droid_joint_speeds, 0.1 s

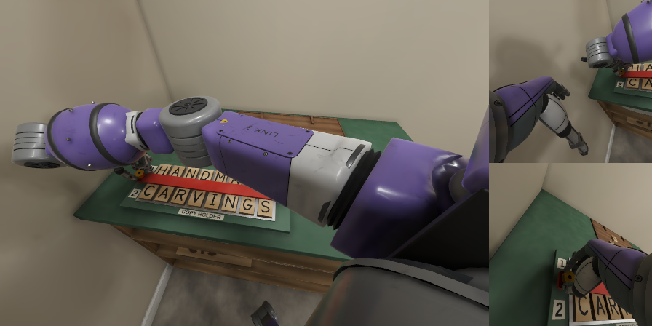R joints 109 -5 -92 50 54 -104 122, 611 -10 54, 0 0 -100, 36 -93 0, 19, tips 13 28 124, 25 61 126, 6 62 125, -10 42 56. L joints 89 56 -30 132 66 -109 54, 445 221 247, 0 0 -100, -100 0 0, 96, tips 15 12 123, 21 -106 124, 4 -106 125, -13 -107 122. Torso joints 417. Base. Head -40 47. Camera 152 -52 447, 52 -44 -73, -64 -76 0

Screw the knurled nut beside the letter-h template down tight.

[0.01, 0.14, -0.03, 0.29, -0.04, 0.06, -0.10, 0.83, -0.009, -0.061, 0.010, 0.011, 0.040, 0.010, 0.000, 0.041, 0.010, 0.000, -0.017, -0.002, 0.00, 0.00, 0.00, 0.00, 0.00, 0.00, 0.00, 0.00, 0.000, 0.000, 0.000, 0.000, 0.000, 0.000, 0.000, 0.000, 0.000, 0.000, 0.000, 0.000, 0.000, 0.000, 0.000, 0.00, 0.00, 0.00]
